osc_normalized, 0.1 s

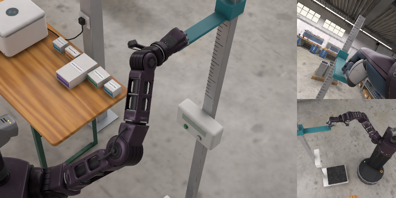R 416 -549 1673, 62 -34 -71, 42 -62 66, 0, tips 18 37 67, 14 40 105, 5 37 63, -8 34 56, -18 32 50. Camera -726 -427 2769, 63 -2 -77, 1 -100 4

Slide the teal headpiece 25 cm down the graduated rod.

[0.001, 0.003, -0.075, 0.000, 0.000, 0.000, 1.00, 0.000, 0.000, 0.000, 0.000, 0.000, 0.000, 0.000, 0.000, 0.000, 0.000, 0.000, 0.000, 0.000, 0.000, 0.000]
